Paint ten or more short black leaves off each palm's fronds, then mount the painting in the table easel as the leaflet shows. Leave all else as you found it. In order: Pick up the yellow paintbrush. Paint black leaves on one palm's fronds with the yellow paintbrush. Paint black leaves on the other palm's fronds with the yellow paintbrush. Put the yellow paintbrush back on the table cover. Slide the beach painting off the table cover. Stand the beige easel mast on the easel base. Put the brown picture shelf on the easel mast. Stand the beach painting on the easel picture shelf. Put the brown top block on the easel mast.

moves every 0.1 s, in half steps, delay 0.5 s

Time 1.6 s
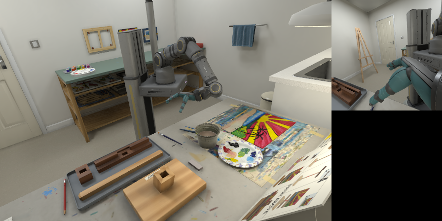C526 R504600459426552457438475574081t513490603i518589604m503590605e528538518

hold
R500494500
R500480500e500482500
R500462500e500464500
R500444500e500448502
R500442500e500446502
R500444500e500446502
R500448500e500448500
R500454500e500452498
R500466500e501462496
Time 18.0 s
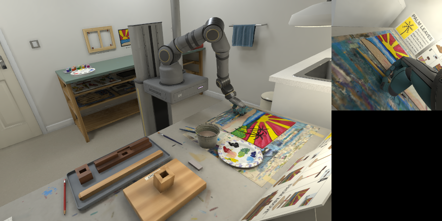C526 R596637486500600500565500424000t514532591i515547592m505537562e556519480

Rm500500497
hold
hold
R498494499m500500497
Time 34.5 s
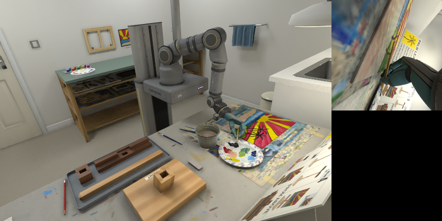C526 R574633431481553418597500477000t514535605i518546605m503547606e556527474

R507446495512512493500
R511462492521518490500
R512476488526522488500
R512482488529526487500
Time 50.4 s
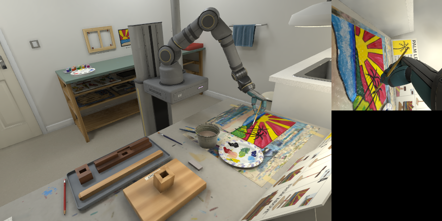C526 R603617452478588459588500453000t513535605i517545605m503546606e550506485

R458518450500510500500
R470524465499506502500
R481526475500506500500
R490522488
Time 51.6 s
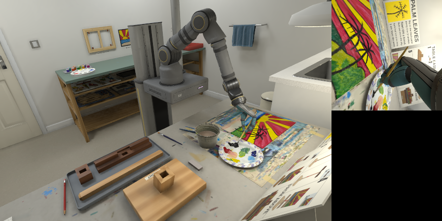C526 R581622427471588464578500437000t513535605i517545605m503546606e544508473

R500496500500498500500
R504482502
R509468509500498500500
R531464528500494500500
R553470551500488500500
R575482570500482500500
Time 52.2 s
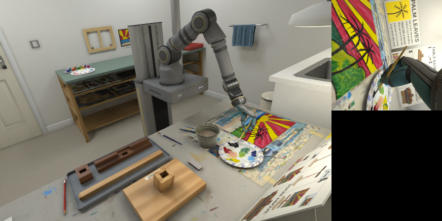C526 R581622427471588464578500437000t513535605i517545605m503546606e543508473

R586494583500480500500
R591504587500480500500
R591508587500480500500
R590508589500478500500e535526524
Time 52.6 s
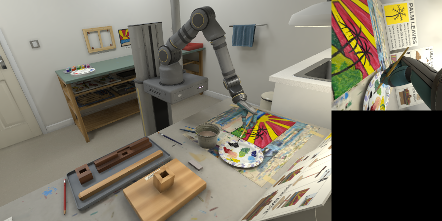C526 R585617430472588463580500440000t513535605i517545605m503546606e544504477

R588508588501478498500
R585508582501480498500
R576510573501482498500
R557512552500488500500
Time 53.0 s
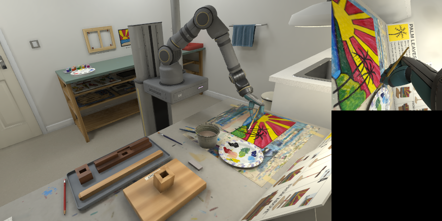C526 R600616444476588460586500449000t513535605i517545605m503546606e550506484

R535516533500492500500
R517512515
hold
R500500500
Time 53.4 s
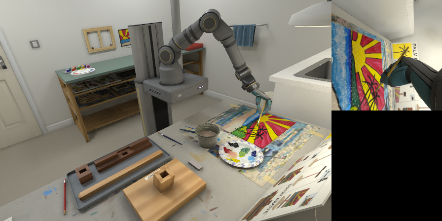C526 R616618460482588457592500461000t513535605i517545605m503546606e556511488

hold
hold
R498504499
R498510499
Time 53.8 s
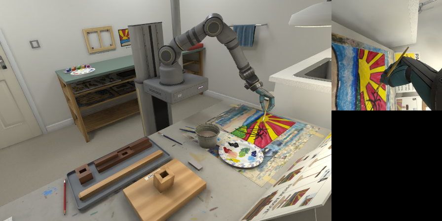C526 R623621466483588456594500465000t513535605i517545605m503546606e558514490

R499510502
R501506503
R505500507500498500500
R512500512500496500500
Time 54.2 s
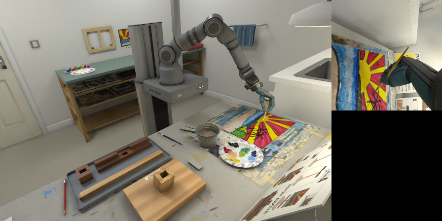C526 R623621466484588456594500465000t513535605i517545605m503546606e559515490

R518500518500494500500
R520498519
R514490512500496500500
R505482503
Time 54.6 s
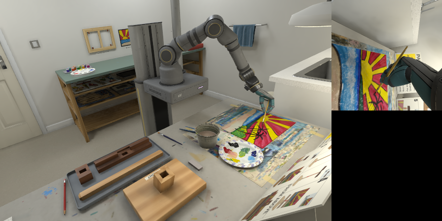C526 R623622466484588456594500466000t513535605i517545605m503546606e559516490

R494484486501502498500
R483492471501506498500
R475500461500508500500
R474502463500506500500
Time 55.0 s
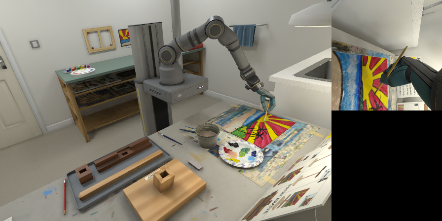C526 R627622470485588456595500468000t513535605i517545605m503546606e560517491

R481506475500504500500
R490510488
R496510498
R502506501
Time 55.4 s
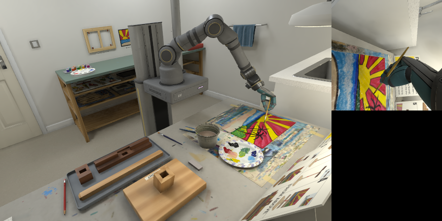C526 R625620466484588456594500466000t513535605i517545605m503546606e559515490

R508502502500498500500
R517500502
R523500503500496500500
R526498502500496500500
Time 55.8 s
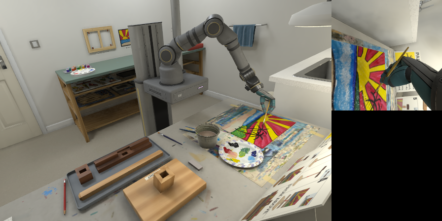C526 R622622463483588456593500464000t513535605i517545605m503546606e559515489

R520490501
R511482496
R491482487501502498500
R469486472500506500500
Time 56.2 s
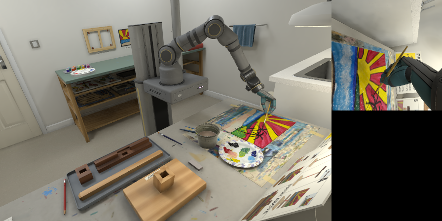C526 R625622464484588456594500465000t513535605i517545605m503546606e560517489

R442490451500512500500
R419488433500516500500
R404488424500520500500
R398486418500522500500
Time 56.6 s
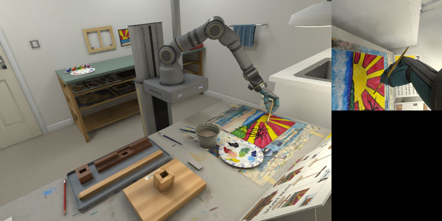C526 R627620463484588456594500467000t513535605i517545605m503546606e559516489

R397486416500522500500
R397486416500522500500e456470467
R398490417502522501500e457476465
R401496420502522501500e460484467
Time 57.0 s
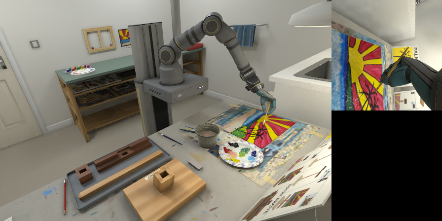C526 R615618453481588457591500459000t513535605i517545605m503546606e554511486

R417506433500518500500e472494471
R434516448499514502500e483506471
R455524465499510502500e494514475
R469528476
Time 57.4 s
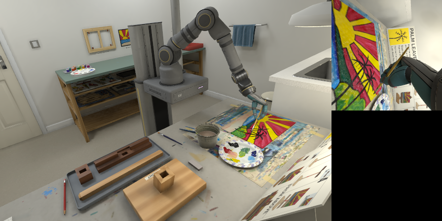C526 R596616438475589461585500447000t513535605i517545605m503546606e547505480

R486524488
R496518496
hold
R500504500
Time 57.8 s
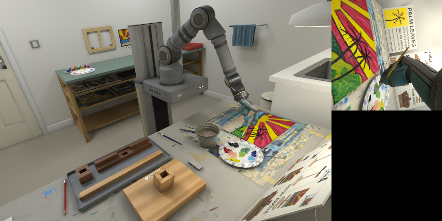C526 R583618428471588463579500439000t513535605i517545605m503546606e543505475

hold
hold
hold
hold
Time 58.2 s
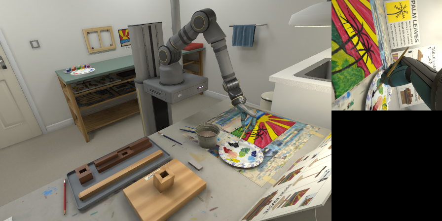C526 R581622427470588463578500438000t513535605i517545605m503546606e544508473

hold
R500496500
R502484501
R508470506501498498500
R527464522501494498500
R549468542500490500500
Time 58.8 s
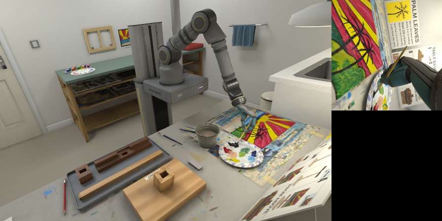C526 R581622427470588463578500438000t513535605i517545605m503546606e544508473

R569480559500486500500
R582494569500482500500
R588502575500480500500
R589508577500480500500
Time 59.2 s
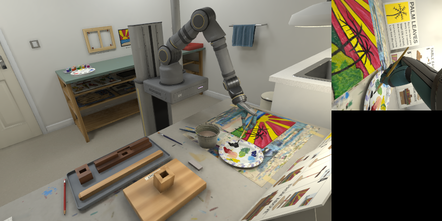C526 R583618428472589463579500439000t513535605i517545605m503546606e543505475

R589508577500480500500
R587510576500480500500e534528521
R582508569500482500500
R571510559501484498500
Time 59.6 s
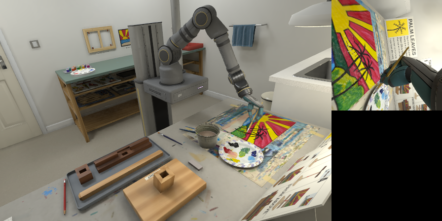C526 R597616440475588460585500447000t513535605i517545605m503546606e548505481

R550512543501490498500
R532516529501492498500
R516512512
hold
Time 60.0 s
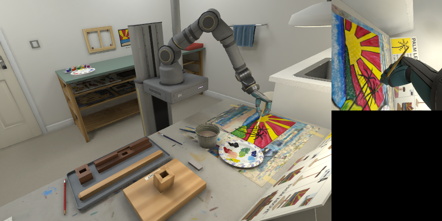C526 R613618453480588458591501458000t513535605i517545605m503546606e554510486

hold
hold
R496504498
R498508499
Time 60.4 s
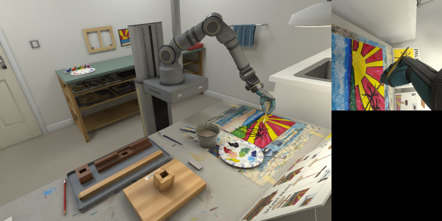C526 R621620460482588457593500463000t513535605i517545605m503546606e557514488

R498510499
R502506501
R508502502
R517500502500498500500
R523498503500496500500
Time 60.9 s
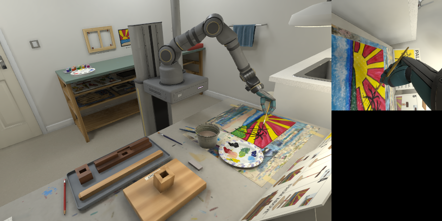C526 R621621460483588457593500463000t513535605i517545605m503546606e558515488

R525496503500494500500
R519490503
R513484497
R506486492
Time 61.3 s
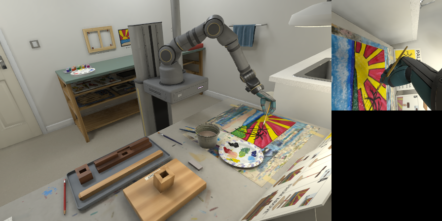C526 R622622460483588457593500463000t513535605i517545605m503546606e559516488

R504492487
R503498484
R503502484500502500500
R503508490
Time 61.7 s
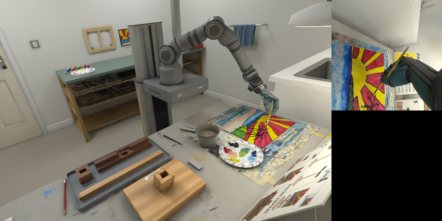C526 R626621461484588456594500466000t513535605i517545605m503546606e559517488

R500512496
R500510500
R500506500
R504502493
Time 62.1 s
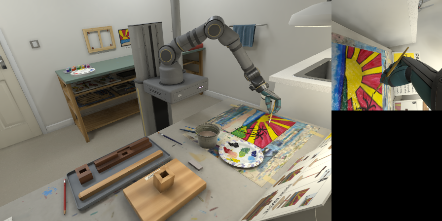C526 R627620458484588456594500465000t513535605i517545605m503546606e559517488

R506500483
R511498474
R512496470
R508490475
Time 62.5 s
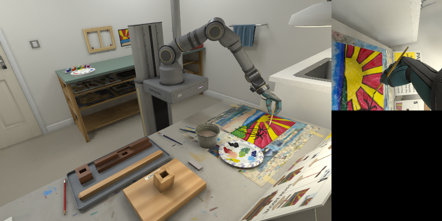C526 R627622458483588456594500465000t513535605i517545605m503546606e560519488

R501484480
R486482484500504500500
R468486480500506500500
R441488466500512500500
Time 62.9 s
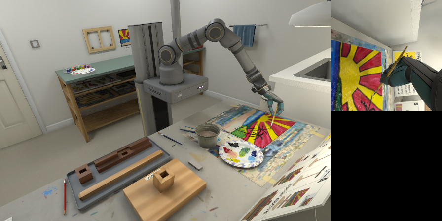C526 R629622454483588456594500465000t513535605i517545605m503546606e560520486

R417488452500516500500
R399486443500518500500
R392486443500520500500
R389486441500520500500
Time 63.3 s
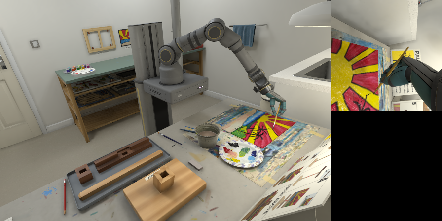C526 R628620451482588457593500463000t513535605i517545605m503546606e559518485

R391486442500520500500
R391490440500520500500e455472473
R397496443502520501500e460480472
R414508453502516501500e471492472
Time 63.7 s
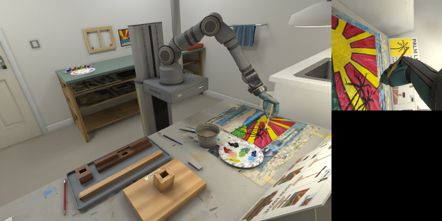C526 R611618442478588458589500454000t513535605i517545605m503546606e553511482

R434516466500512500500e485504477
R456526476499508502500e495514479
R470526483499506502500
R484524492
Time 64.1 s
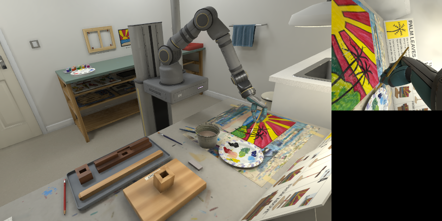C526 R592616432474589462582500443000t513535605i517545605m503546606e545505478

R494518499
hold
hold
hold
